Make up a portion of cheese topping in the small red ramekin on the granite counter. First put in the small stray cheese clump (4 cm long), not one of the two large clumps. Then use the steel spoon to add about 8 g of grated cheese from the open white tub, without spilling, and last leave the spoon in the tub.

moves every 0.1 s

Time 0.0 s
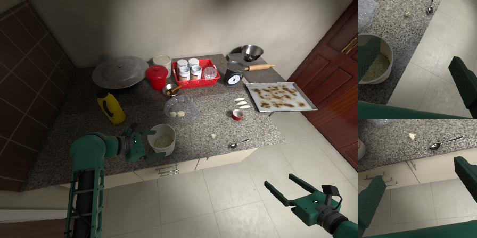C554 R598639279482562577597500523104e536623175 L477628315570562534544500410104e445607201 E490555

hold
hold
R499498502501500501500
R497496505503500501500
R496493507505500502500
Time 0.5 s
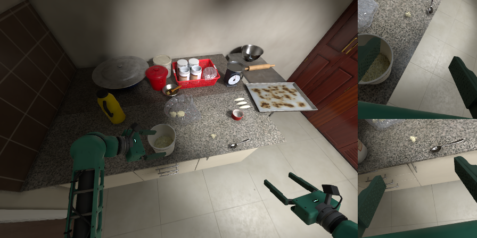C554 R597638280481559578597501523104e536623175 L477628315571562534544500410104e445607201 E490555

R495490509507501503500
R494486512510501505500
R493483514512502506500
R494480515513502506500
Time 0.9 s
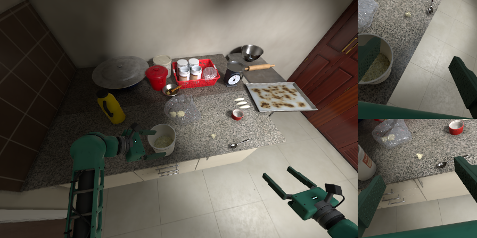C554 R595632285479548585598504522104e535622174 L477628315571562534544500410104e445607201 E490555

R494476515514503507500
R496472516516504509500
R499471514517506510500e496495493
R503470513518507511500e496494492
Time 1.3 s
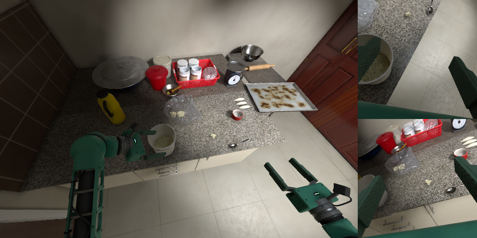C554 R595621291479522595598513518104e538623169 L479630312570562536545500411104e448608197 E490555

R506469510518509512500e496494491
R511469507518510514500e496495491
R517472503517512515500e496495491
R523476500516514516500e496495489
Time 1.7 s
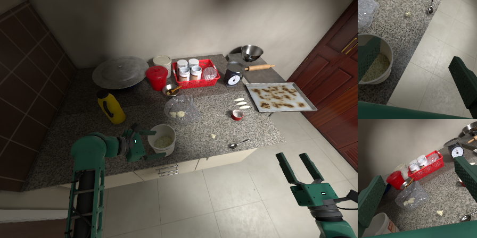C554 R600610293491497600596527510104e537621166 L479631312570562536545500411104e448609197 E490555

R528482496515516518500e496495488
R533489491513518520500e497493488
R537499487511519521500e497492487 Le500501500
R541510484508521521500e498494488
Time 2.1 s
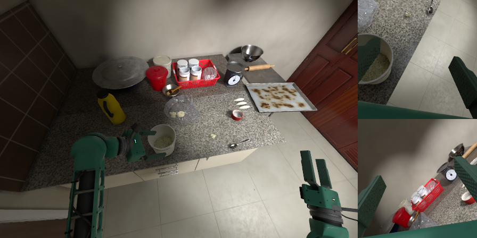C554 R613606290519480596585553494104e535619161 L479631312570562535545500411104e448609197 E490555

R544524481503523519500e499495489
R545538477496525514500e499496491
R544550473488525508500e499498494
R540556471482524503500e500501498
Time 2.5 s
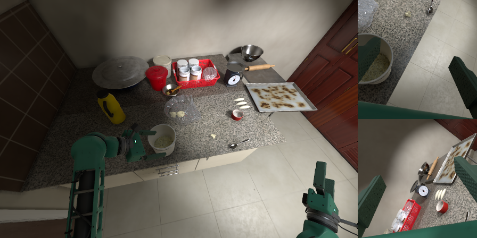C554 R632620281554491584565567465104e535617158 L479631312570562535545500411104e448609197 E490555

R535556471477521499500
R528556472473517498500
R524555470470514497500e501502504
R519552470470510497500e500504504
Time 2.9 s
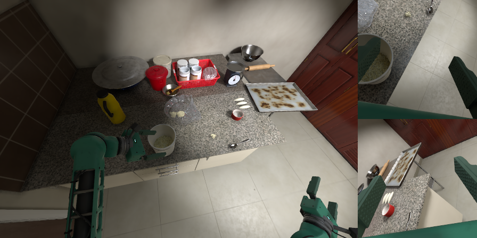C554 R645647267575520563552541425104e535617158 L479630312570562535545500411104e448609197 E490555

R514551470469508498500e501505505
R511546472469505499500e502504505
R508542474470503501500e503505505
R505536477473502503500e505505506
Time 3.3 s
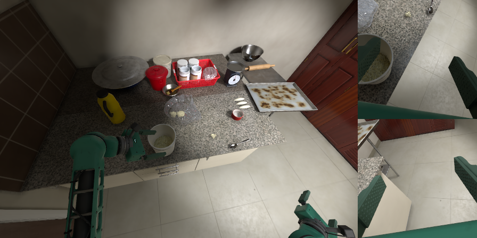C554 R647664256580543542545504411104e531617163 L477628315571562534544500410104e445607201 E490555

R502529481476501506500e507506506
R498521488480500510500e509507507
R494514496484499512500
R490508503488497513500
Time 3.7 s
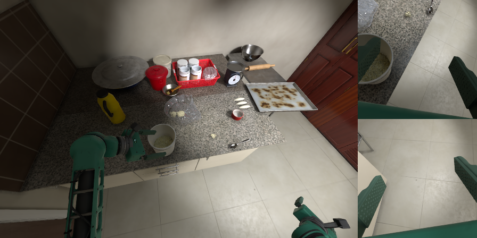C554 R646672252572563529547486413104e534620166 L477628315571562534544500410104e445607201 E490555

R486506507490496514500
R483503510492494514500
R481501512494493514500
R480499512495492513500
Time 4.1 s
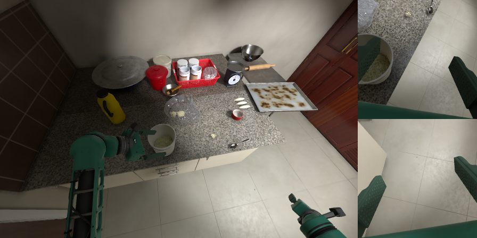C554 R639674256557578527556487418104e539621169 L477628315571562534544500410104e445607201 E490555

R479498512496491512500
R480497512497491511500e507505507
R480497512498491510500e507505506 Le500497500
R483495511498492508500e506503506
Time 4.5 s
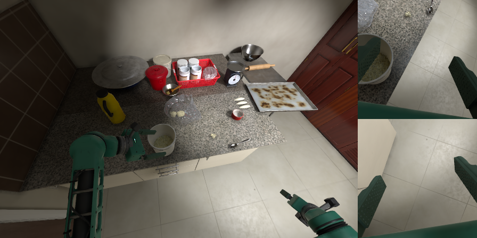C554 R630672262538587530569494428104e542622172 L477628315571562534544500410104e445607201 E490555

R484495508499493507500e505501505
R487496507500494506500
R490497505500495505500
R493498504500497503500
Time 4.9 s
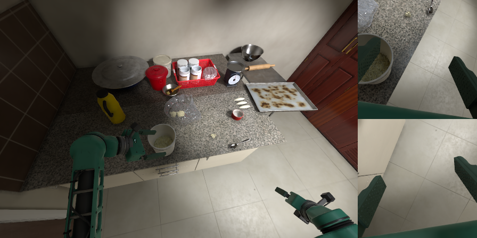C554 R625670264529590532575499434104e544623173 L477628315571562534544500410104e445606201 E490555

R496499502500499502500
hold
hold
hold
B500499502
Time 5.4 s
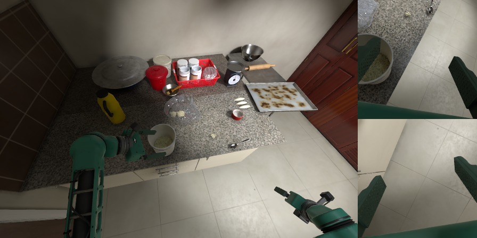C554 R624670265528591532575500434104e544623174 L477628315571562534544500410104e445606201 E490555

B500495509
B501490520
B502485531
B503481540
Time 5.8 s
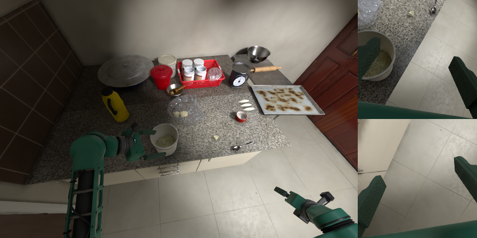C554 R624670266527591532576500435104e545623175 L476628315570562535545500411104e446606200 E490555

B503476549
B504473557
B505469564
R499500501500499500500 B506466570
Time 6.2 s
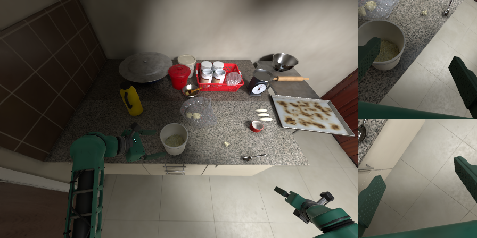C554 R624670268527591533577500436104e546623175 L476628315570562536546500411104e446606200 E490555

B506465574
B506463578
B506462579
B506462580
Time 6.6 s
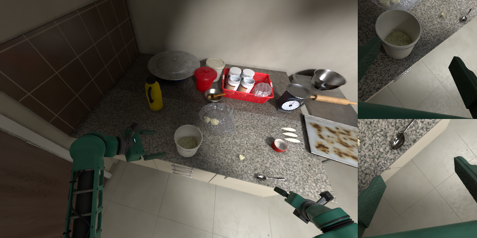C555 R622673267526591533578500438104e547626173 L474631311569562537548500412104e447609196 E490555

B506463578
B506464575
R500500500 B506465573
B505468568
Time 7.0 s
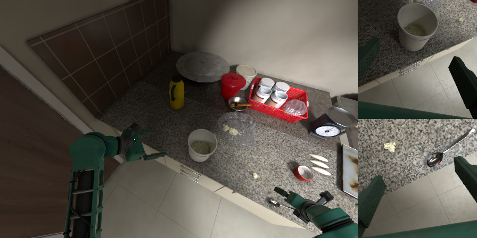C554 R625672262528591532576500435104e548624173 L478630312570562535544500410104e447608197 E490555

B504471560
B504475552
B503479544
B502483535
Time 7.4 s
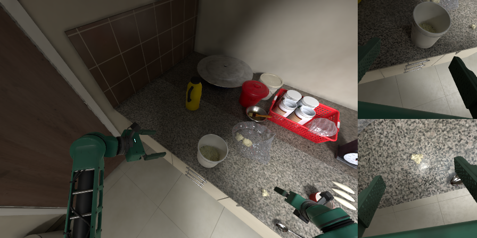C555 R626672262527591533577500436104e548625170 L478630309570562536546500411104e448608195 E490555

B501488525
B501493515
hold
hold
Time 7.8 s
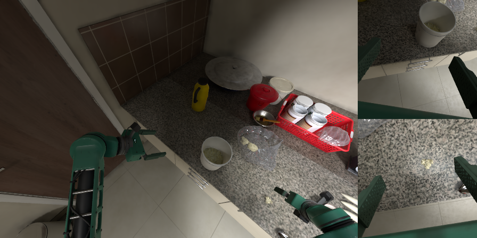C555 R626672260527591532576500435104e546625169 L479630310570562535544500410104e447608195 E490555

hold
hold
hold
E497500
E480500
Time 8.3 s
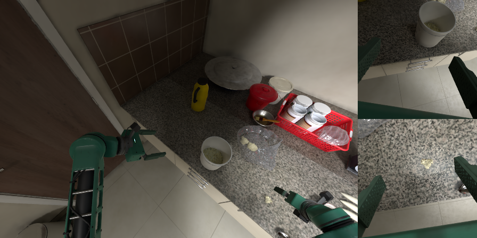C555 R626672261527591532576500435104e547625169 L479630309570562535545500410104e447608195 E489555

E452501
E419502
E388502
E365503
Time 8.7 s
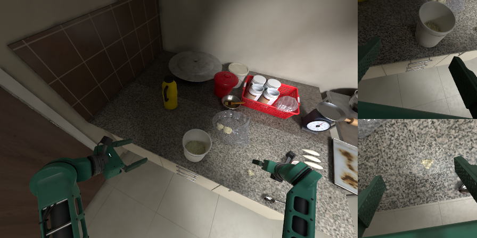C555 R615672296517591539592500460104e566625185 L460630300557562554569500427104e463608182 E469555

E352503
E351503
E362503
E384502
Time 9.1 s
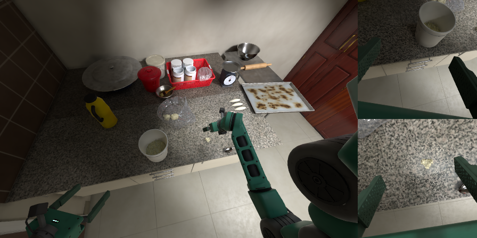C555 R557675349491591541598500522104e582628231 L429633262515562577598500481104e501611168 E433556

E416502
E451501
hold
hold
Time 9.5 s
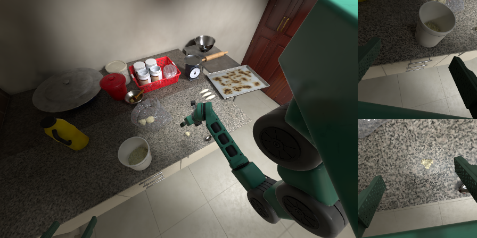C556 R515676359479591537587500549104e573629253 L417634239492562578599500510104e513612169 E420556

hold
hold
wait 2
R502500501500501500460
R504501502500503500460
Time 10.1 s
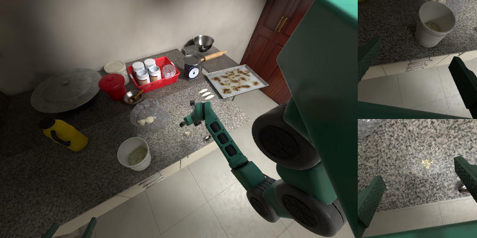C556 R514676359479591537587500549104e573629254 L417634238491562578599500511104e514612169 E420556

R503501502500502500460
hold
R500500500500500500460
R500500500500500500463
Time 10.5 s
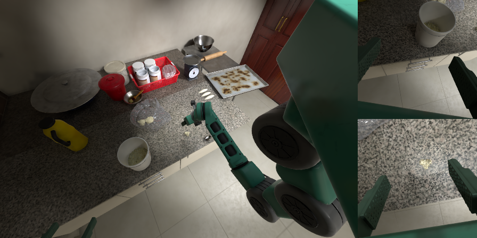C556 R515676360480591537588500547082e573629254 L417634238491562578599500511104e514612169 E420556

hold
hold
hold
hold
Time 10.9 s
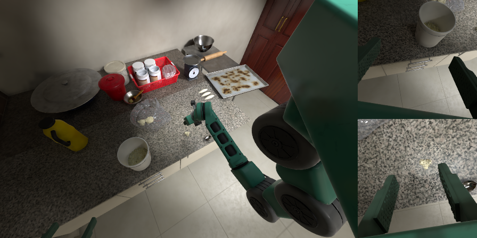C556 R515676360480591537588500548058e572629254 L417634238491562578599500511104e514612169 E420556

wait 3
R500502500 L500502500
R500507500e500507500 L500507500e500507500
R500515500e500516500 L500515500e500516500
R500522500e500521500 L500522500e500522500
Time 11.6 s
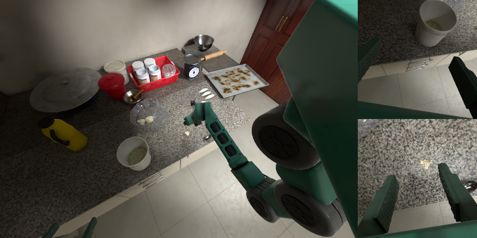C556 R515672361480591537588500547058e572626254 L416630240492562578600500510104e512609170 E420556

R500526500e500522500 L500526500e501523500
R500526500e500522500 L500526500e501522500
R500523500e500522500 L500523500e500522500
R500521500e500522500 L500521500e500522500
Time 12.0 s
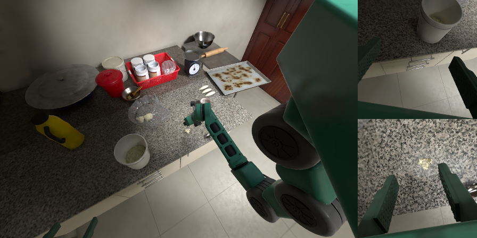C556 R516676360480591537588500548058e574627254 L419633238491562578599500511104e516610170 E420556

R500521500e500522500 L500521500e500522500
R501521500e500521500 L500522500e500521500
R500521500e500521500 L500521500e500521500
R500519500e500521500 L500518500e500521500
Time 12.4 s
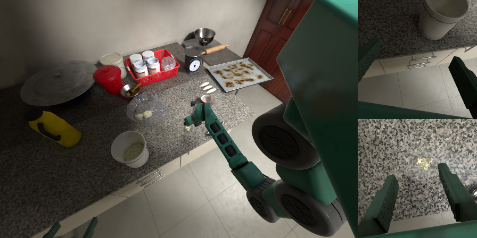C556 R515675361480591537588500548058e572626254 L417633239491562578599500511104e514610170 E420556

R500513500e500519501 L500512500e499518500
L500505500
hold
hold
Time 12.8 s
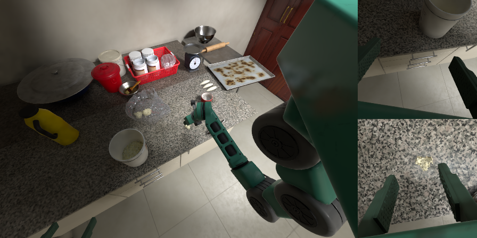C556 R513672361480591537588500547058e571625254 L416629239491562578599500511104e512608170 E420556

hold
hold
R501510502500495500500
R503521504500489500500
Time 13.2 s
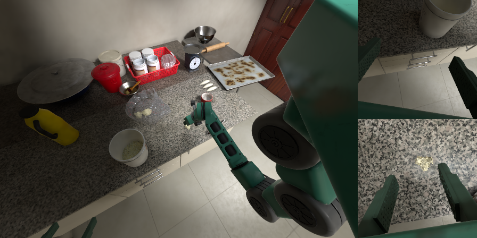C556 R516673362479591537587500549058e574626255 L419631239491562578599500511104e516609171 E420556

R504528506500485500500
R504528506500485500500
R503522504500489500500e492509503 Le500499500
R501513502500494500500
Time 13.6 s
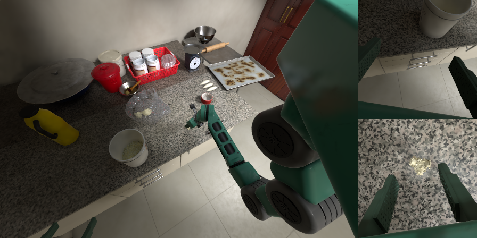C556 R518685364472591532576500565058e570628256 L419631239491562578599500511104e516609171 E420556

R500508501500497500500
R500509502500498500500
R500509502500498500500
R500506502500498500500
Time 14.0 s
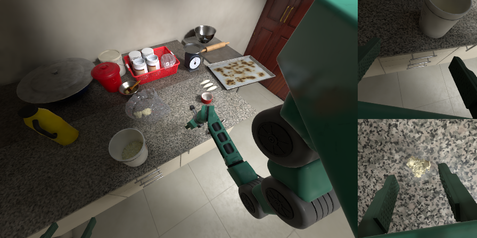C556 R515687364471591530573500569058e565629256 L416629239492562578599500511104e512607170 E420556

R500506502500497499500
R500506502
R499503502500498499500
hold
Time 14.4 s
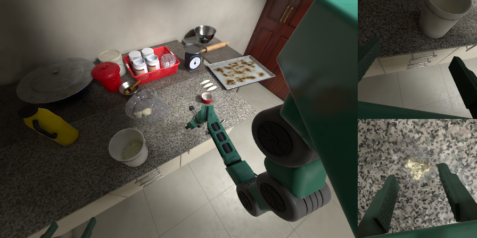C556 R515689365471591530571500571058e565631257 L416629239492562578599500511104e512607170 E420556

hold
hold
R497487503500499501500
R496476509500500501500
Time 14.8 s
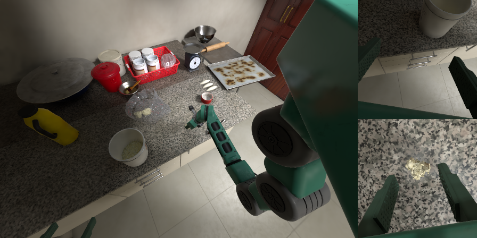C556 R514688365471591529569500572058e565631258 L416629239492562578599500511104e512607170 E420556

R504475523500505501500
R515482535500510500500
R524490542499514500500
R529496545499517500500
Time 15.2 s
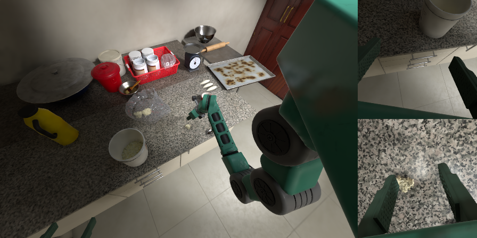C556 R518680376473591532576500565058e560633267 L416629239492562578599500511104e512607170 E420556

R532500547499518499500
R532500546499518499500
R532499547499518499500
R532499546499518499500
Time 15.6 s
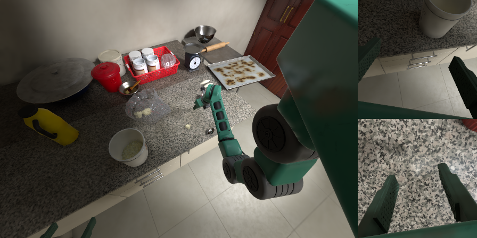C556 R533679398483592536592501540058e556635282 L416629239492562578599500511104e512607170 E420556

R532500547499518499500
R532500546499518499500
R530500543500517499500
R526499538500515499500
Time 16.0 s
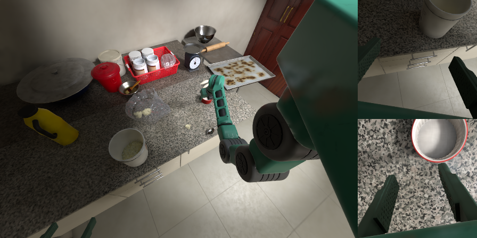C556 R547679417493593537599501515058e555633300 L416629239492562578599500511104e512607170 E420556

R520500528500511499500
R513500519500508499500
R507501508
hold
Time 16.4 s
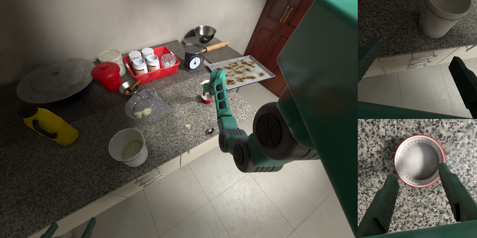C556 R553679426499593537600500503058e556630308 L416629239492562578599500511104e512607170 E420556

hold
hold
R492500489500501500500
R485501477500502500500
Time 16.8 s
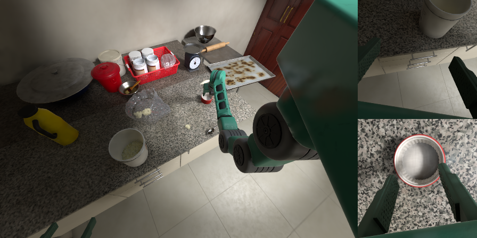C556 R552679425499593538600500502058e555631307 L416629239492562578599500511104e512607170 E420556

R478503464501503500500
R475503458501504500500
R472503454501504500500
R472503455501504500500
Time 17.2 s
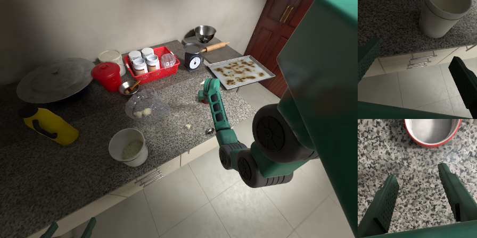C556 R542680408501592539600500497058e555634290 L416629239492562578599500511104e512607170 E420556

R471503454501504500500
R472503454500504500500
R472503454500504500500
R472503455500504500500
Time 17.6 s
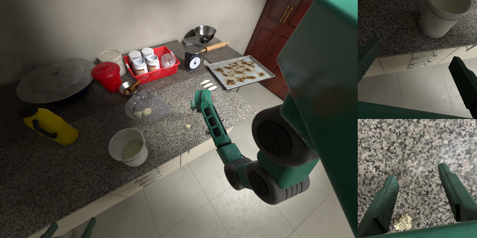C556 R531681390504592540600500492058e559634274 L416629239492562578599500511104e512607170 E420556

R471503454501504500500
R472503455501504500500
R474503458500503500500
R477502463500503500500
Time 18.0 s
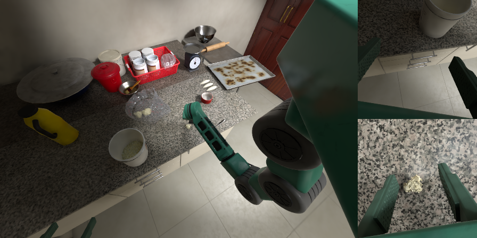C556 R519682371506591541599500486058e567633265 L416629239492562578599500511104e512607170 E420556

R482502471
R489502481500502501500
R494501491
hold
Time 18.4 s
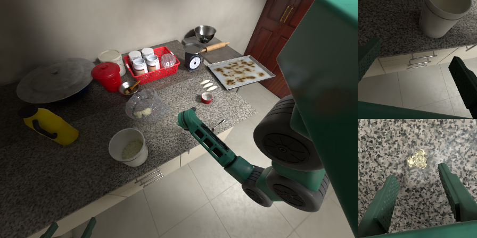C556 R512683360507591542598500482058e572632264 L416629239492562578599500511104e512607170 E420556

hold
hold
R501508504
R502517508500499500500
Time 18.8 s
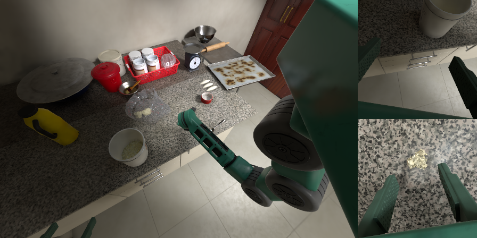C556 R512684361507591542598500482058e571632264 L416629239492562578599500511104e512607170 E420556

R502521510
R502521511
R502522510
R502521510
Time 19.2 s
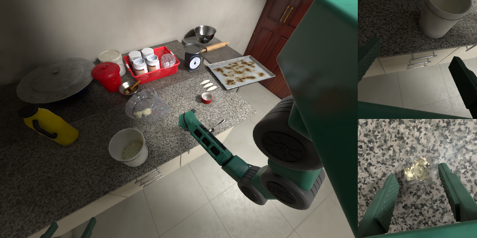C556 R513694366507591541599500483058e569633266 L416629239492562578599500511104e512607170 E420556

R501517508
R501511506
R500506503
hold
